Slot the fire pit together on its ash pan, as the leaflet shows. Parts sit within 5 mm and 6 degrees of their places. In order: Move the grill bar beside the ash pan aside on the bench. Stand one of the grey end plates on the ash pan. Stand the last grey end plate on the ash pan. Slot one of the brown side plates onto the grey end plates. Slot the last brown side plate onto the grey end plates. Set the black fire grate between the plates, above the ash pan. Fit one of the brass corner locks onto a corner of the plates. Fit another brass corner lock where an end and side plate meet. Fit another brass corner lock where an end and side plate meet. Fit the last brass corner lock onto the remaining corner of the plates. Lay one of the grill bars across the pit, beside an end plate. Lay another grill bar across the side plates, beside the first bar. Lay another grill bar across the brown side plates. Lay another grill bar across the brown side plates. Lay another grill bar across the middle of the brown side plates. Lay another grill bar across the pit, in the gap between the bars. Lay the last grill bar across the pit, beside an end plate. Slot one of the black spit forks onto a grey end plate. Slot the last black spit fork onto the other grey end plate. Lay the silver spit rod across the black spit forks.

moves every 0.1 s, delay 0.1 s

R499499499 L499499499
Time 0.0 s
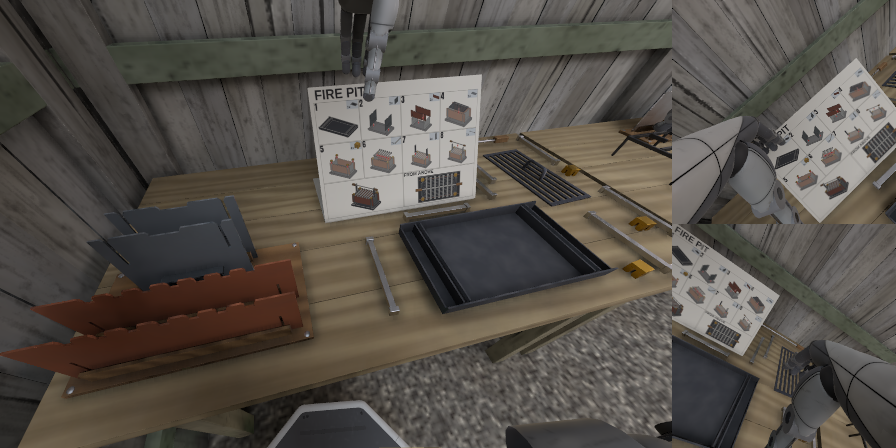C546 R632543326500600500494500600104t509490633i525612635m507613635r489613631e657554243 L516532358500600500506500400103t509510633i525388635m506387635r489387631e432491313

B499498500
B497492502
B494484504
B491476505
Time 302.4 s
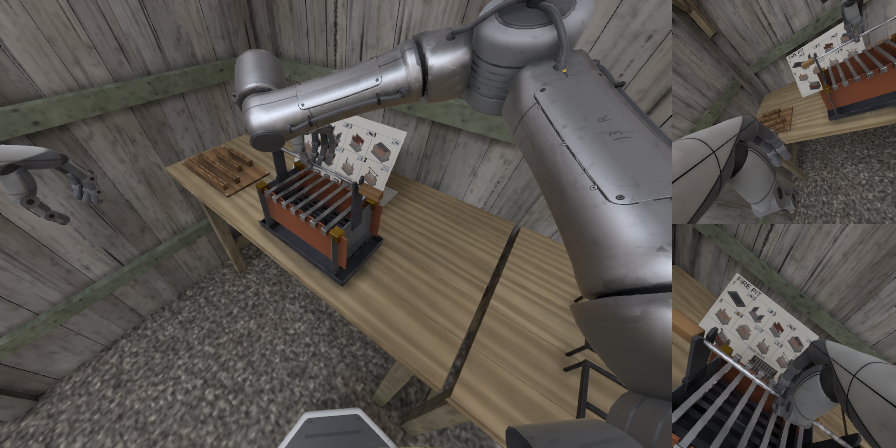C546 R490584382503600503563496577007t516537633i525561635m507560635r489579632e558520335 L384578335500600500480500402040t514478634i525421635m506422635r489420631e355519224

Rt499492500i500501500m500501500
Rt500499501i500499500
Rt500502501i500499500m500499500
hold
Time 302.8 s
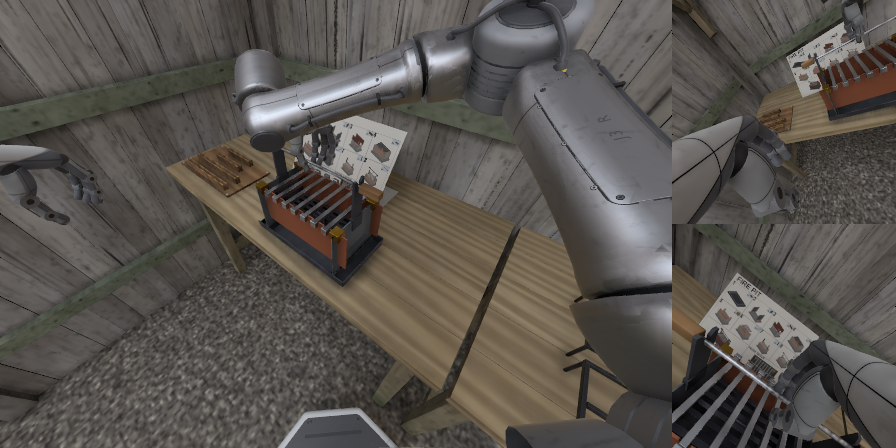C546 R490584382503600503563496578018t515528633i525562635m507562635r489579632e558520335 L384578335500600500480500402040t514478634i525421635m506422635r489420631e355519224

Rt500502500
hold
Rt500501500
hold
hold
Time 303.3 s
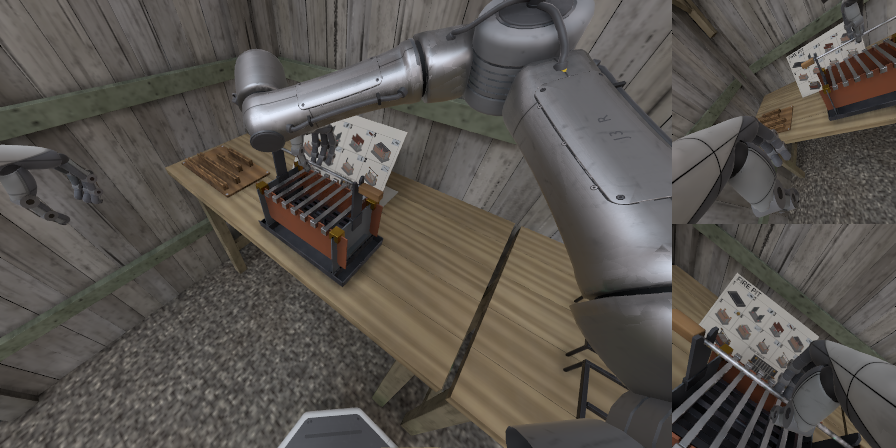C546 R490584382503600503563496578015t515531634i525562635m507562636r489579632e558520335 L384578335500600500480500402040t514478634i525421635m506422635r489420631e355519224

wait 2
R502499499
R502499500
hold
R502499500
hold
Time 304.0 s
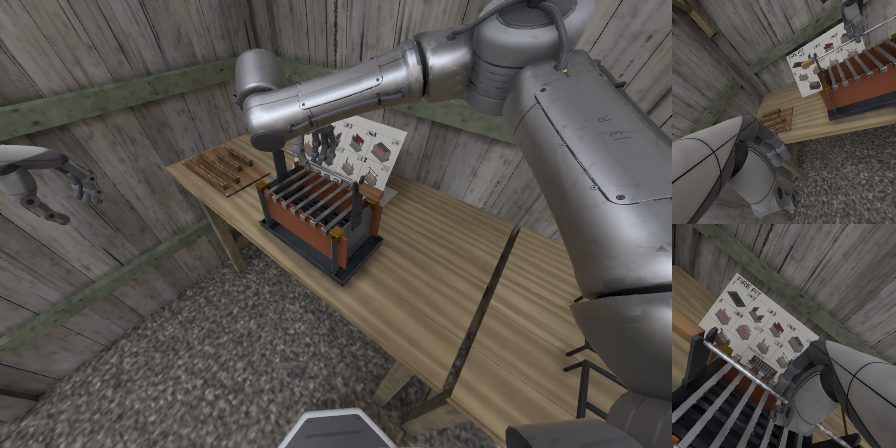C546 R490584382503600503563496578014t515531634i525562635m507561636r489579632e558520335 L384578335500600500480500402040t514478634i525421635m506422635r489420631e355519224

R503499500
Rt500498500
Rr500501499
Rt500497501
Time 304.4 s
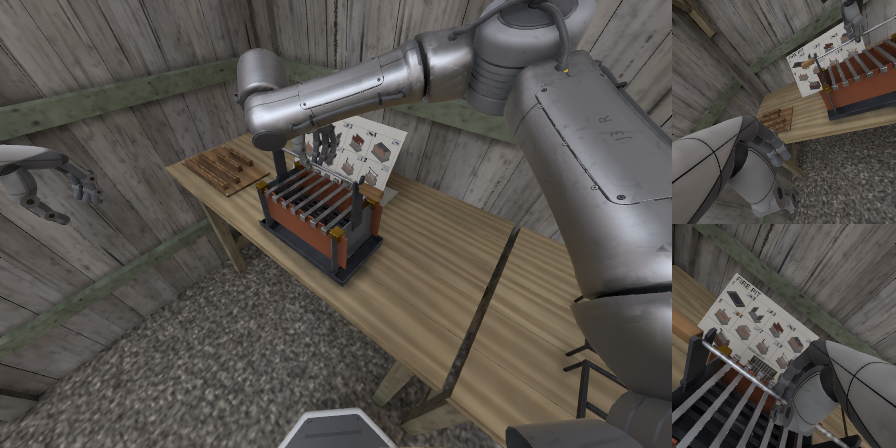C546 R491584382503600503563496578014t515531634i525561635m507561635r489579632e558520335 L384578335500600500480500402040t514478634i525421635m506422635r489420631e355519224

hold
hold
hold
hold
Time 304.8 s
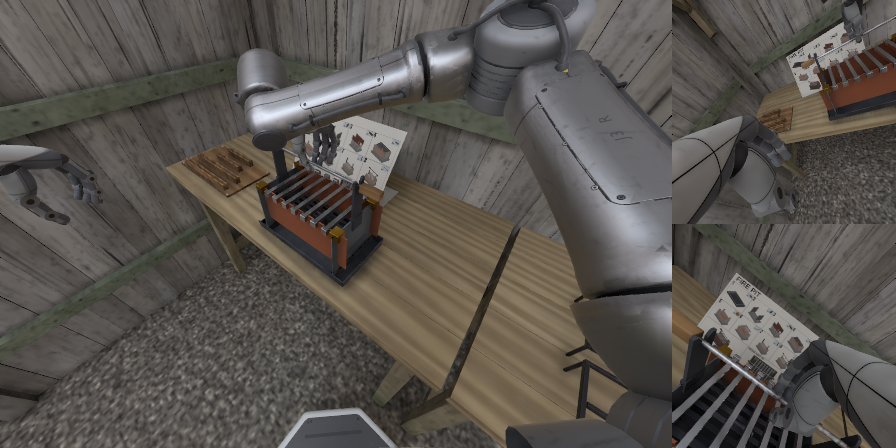C546 R491584382503600503563496578017t515528634i525561635m507561635r489579631e558520335 L384578335500600500480500402040t514478634i525421635m506422635r489420631e355519224

R502499499
hold
hold
hold
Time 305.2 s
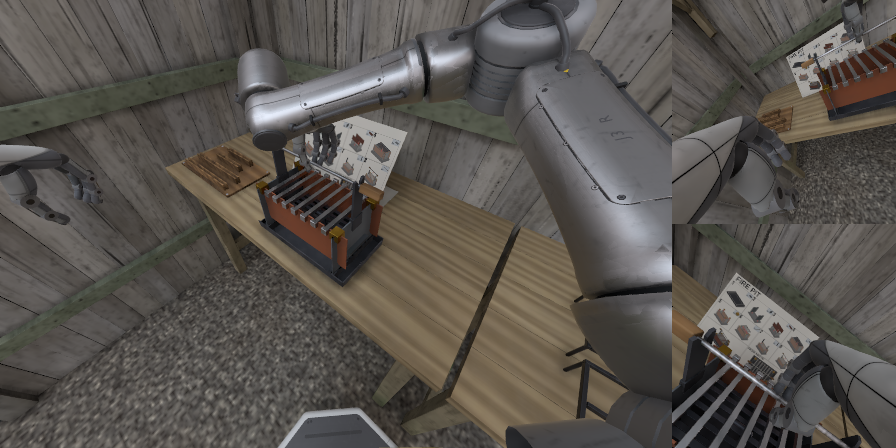C546 R491584382503600503563496578017t515528635i525561635m507561635r489580631e558520335 L384578335500600500480500402040t514478634i525421635m506422635r489420631e355519224

R502499499498500502500t501506500i500506500m500506500r500490500
R502499500496500504500
R502499500493500507500r500491500
R502498500491500508500
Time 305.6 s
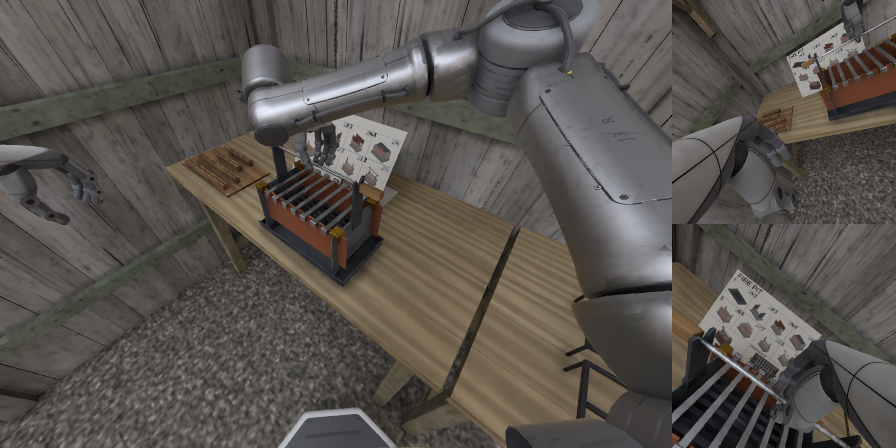C546 R491584382499600499563501578017t516533635i525567635m507566635r489571631e560521335 L384578335500600500480500402040t514478634i525421635m506422635r489420631e355519224

R502498500490500508500
R502499499491500508500
R502499499493500507500
R502499499495500505500
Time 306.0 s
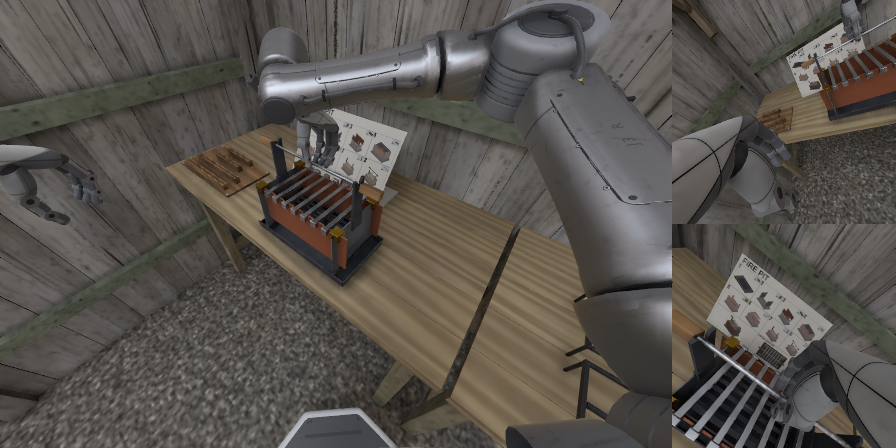C546 R491584382487598486562519576017t516534634i525567635m507567635r489568631e564523335 L384578335500600500480500402040t514478634i525421635m506422635r489420631e355519224

hold
R501499499
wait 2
Rt500502500i500499500m500498500r500498500
Rt501505500i500496500m500495500r500495500
